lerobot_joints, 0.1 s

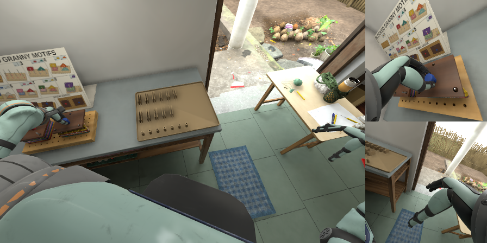R joints 20 22 32 108 110 -138 42, 421 -338 176, -14 40 -91, 94 34 0, 81, tips 13 -10 103, 18 89 104, 3 90 105. L joints -40 52 36 113 57 -75 81, 224 633 114, 8 -3 -100, -46 -89 -1, 16, tips 13 -26 105, 18 -56 105, 4 -54 105. Torso joints 284. Base. Head 20 54. Camera 101 26 617, 48 20 -85, 34 -94 -3
{"right_j1.pos": 19.5, "right_j2.pos": 22.1, "right_j3.pos": 31.9, "right_j4.pos": 108.1, "right_j5.pos": 110.0, "right_j6.pos": -137.7, "right_j7.pos": 42.2, "right_grip.pos": 100, "right_thumb_x.pos": 12.6, "right_thumb_y.pos": -10.3, "right_thumb_z.pos": 103.3, "right_index_x.pos": 17.8, "right_index_y.pos": 89.0, "right_index_z.pos": 104.3, "right_middle_x.pos": 3.4, "right_middle_y.pos": 89.6, "right_middle_z.pos": 105.3, "left_j1.pos": -39.6, "left_j2.pos": 52.1, "left_j3.pos": 35.7, "left_j4.pos": 113.4, "left_j5.pos": 57.1, "left_j6.pos": -75.1, "left_j7.pos": 80.6, "left_grip.pos": 20, "left_thumb_x.pos": 12.7, "left_thumb_y.pos": -25.7, "left_thumb_z.pos": 104.9, "left_index_x.pos": 17.7, "left_index_y.pos": -55.6, "left_index_z.pos": 105.3, "left_middle_x.pos": 3.7, "left_middle_y.pos": -53.5, "left_middle_z.pos": 104.5, "t1.pos": 283.7, "forward.pos": 0.0, "left.pos": 0.0, "turn_left.pos": 0.0, "pan.pos": 19.9, "tilt.pos": 53.9}

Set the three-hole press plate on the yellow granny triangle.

{"right_j1.pos": 19.5, "right_j2.pos": 22.1, "right_j3.pos": 31.9, "right_j4.pos": 108.1, "right_j5.pos": 110.1, "right_j6.pos": -137.7, "right_j7.pos": 42.2, "right_grip.pos": 100, "right_thumb_x.pos": 12.6, "right_thumb_y.pos": -10.3, "right_thumb_z.pos": 103.3, "right_index_x.pos": 17.8, "right_index_y.pos": 89.0, "right_index_z.pos": 104.3, "right_middle_x.pos": 3.4, "right_middle_y.pos": 89.6, "right_middle_z.pos": 105.3, "left_j1.pos": -37.4, "left_j2.pos": 52.2, "left_j3.pos": 32.5, "left_j4.pos": 112.5, "left_j5.pos": 53.9, "left_j6.pos": -77.0, "left_j7.pos": 82.5, "left_grip.pos": 2, "left_thumb_x.pos": 14.1, "left_thumb_y.pos": -38.7, "left_thumb_z.pos": 101.3, "left_index_x.pos": 17.1, "left_index_y.pos": -46.0, "left_index_z.pos": 102.5, "left_middle_x.pos": 3.3, "left_middle_y.pos": -50.1, "left_middle_z.pos": 103.8, "t1.pos": 283.7, "forward.pos": 0.0, "left.pos": 0.0, "turn_left.pos": 0.0, "pan.pos": 19.9, "tilt.pos": 53.9}
